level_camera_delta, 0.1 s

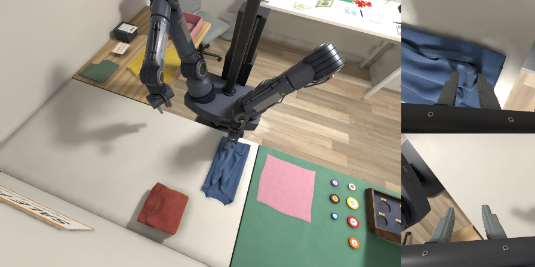R -129 716 531, 11 99 9, -77 14 -63, 40. L 194 825 406, -3 99 -15, 22 16 96, 28. Base. Camera 864, 5 87 48, 100 -6 0

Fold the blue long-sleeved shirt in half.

L501483501504500500500 B500500500
